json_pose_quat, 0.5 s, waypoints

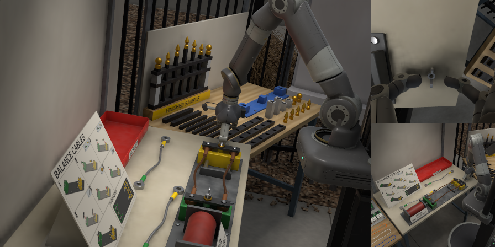R 394 -303 863, -1 -8 -100, -10 -99 8, 43, tips 0 -34 158, 30 124 157, 0 32 161, -30 124 157. Camera 548 1756 1751, 0 -93 -38, -99 -5 13
{"arm": {"position": [0.394, -0.303, 0.863], "rotation": [0.042, 0.998, -0.051, -0.002], "gripper": 0.043, "thumb": [0.000, -0.034, 0.158], "index": [0.030, 0.124, 0.157], "middle": [0.000, 0.032, 0.161], "ring": [-0.030, 0.124, 0.157]}}

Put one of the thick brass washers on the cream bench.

{"arm": {"position": [0.402, -0.232, 0.932], "rotation": [0.039, 0.998, 0.056, 0.002], "gripper": 0.044, "index": [0.030, 0.125, 0.157]}}
